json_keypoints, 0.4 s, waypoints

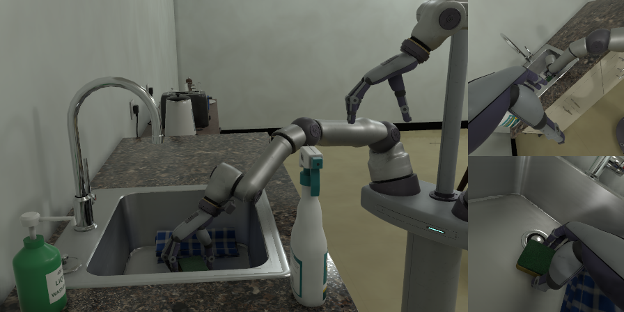R 800 -200 763, 5 17 -98, 95 -32 -1, 75, tips 16 5 137, 27 97 138, 5 98 138, -16 98 133. L 439 85 1158, 0 0 -100, -72 69 0, 106, tips 17 12 136, 28 -115 137, 5 -116 138, -18 -116 134. Camera 1336 766 1387, -55 -78 -28, -81 58 -3
{"right": {"points": [794.2, -219.8, 881.1, 755.0, -184.5, 763.2, 845.5, -214.7, 762.7], "thumb": [16.3, 5.2, 136.6], "index": [26.6, 96.6, 138.1], "middle": [5.5, 97.8, 137.7], "ring": [-16.0, 97.9, 133.4]}, "left": {"points": [439.9, 85.0, 1277.7, 393.9, 128.2, 1157.9, 484.8, 41.6, 1157.5], "thumb": [16.5, 12.1, 135.8], "index": [28.4, -114.9, 137.3], "middle": [5.5, -115.6, 137.8], "ring": [-17.6, -116.0, 133.8]}}

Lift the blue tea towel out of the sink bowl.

{"right": {"points": [792.2, -220.3, 897.3, 755.4, -185.7, 778.8, 844.3, -215.4, 779.5], "thumb": [16.5, 6.3, 136.5], "index": [26.5, 96.2, 138.2], "middle": [5.5, 97.5, 137.8], "ring": [-16.2, 97.9, 133.2]}}
